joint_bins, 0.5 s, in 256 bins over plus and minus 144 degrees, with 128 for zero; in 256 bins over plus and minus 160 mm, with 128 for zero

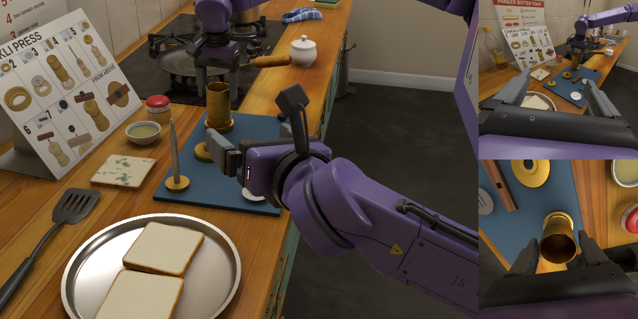R joints 108 20 52 58 96 88 -80, 642 -194 109, 0 0 -100, 99 -15 0, 68. L joints 140 111 48 121 -24 -55 126, 472 300 287, 55 -82 -17, -83 -54 -13, 94. Torso joints 772. Base. Camera 371 846 616, 17 -82 -55, -98 -20 -1

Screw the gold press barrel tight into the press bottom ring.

128 128 128 128 128 128 116 59 128 128 128 128 128 128 128 255 128 128 128 128
